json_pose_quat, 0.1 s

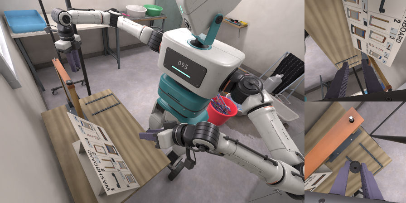R 407 -500 332, 0 1 -100, -85 -53 -1, 26. L 384 65 328, 11 -69 -72, 96 -12 27, 32. Base. Camera 632 261 832, -55 -44 -71, -71 69 13
{"right": {"position": [0.407, -0.500, 0.332], "rotation": [0.005, -0.875, 0.485, 0.003], "gripper": 0.026}, "left": {"position": [0.384, 0.065, 0.328], "rotation": [0.327, 0.727, 0.576, -0.183], "gripper": 0.032}, "base": [0.000, 0.000, 0.000]}

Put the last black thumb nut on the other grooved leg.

{"right": {"position": [0.419, -0.525, 0.375], "rotation": [0.001, -0.899, 0.438, 0.000], "gripper": 0.000}, "left": {"position": [0.384, 0.066, 0.328]}}
